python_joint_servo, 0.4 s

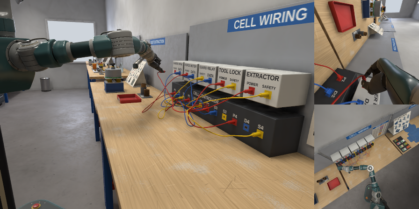R joints 111 65 -113 85 67 -32 -28, 701 -416 217, 56 -56 -61, 70 72 -1, 1, tips 17 36 123, 16 59 125, 7 45 62, -10 43 56, -22 42 51. Torso joints 611. Base. Camera -466 -968 339, 87 43 -25, 45 -89 1
arm.servo_j([1.943, 1.135, -1.970, 1.486, 1.167, -0.566, -0.489])
arm.gripper.move(0.001)
arm.move_thumb(0.017, 0.036, 0.123)
arm.move_index(0.016, 0.059, 0.125)
arm.move_middle(0.007, 0.045, 0.062)
arm.move_ring(-0.010, 0.043, 0.056)
arm.move_little(-0.022, 0.042, 0.051)
torso.move(0.611)
base.move(0.000, 0.000, 0.000)

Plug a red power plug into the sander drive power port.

arm.servo_j([1.874, 1.019, -1.952, 1.268, 1.256, -0.512, -0.558])
arm.gripper.move(0.000)
arm.move_thumb(0.019, 0.062, 0.112)
arm.move_index(0.021, 0.035, 0.115)
arm.move_middle(0.007, 0.045, 0.063)
arm.move_ring(-0.011, 0.043, 0.056)
arm.move_little(-0.021, 0.041, 0.051)
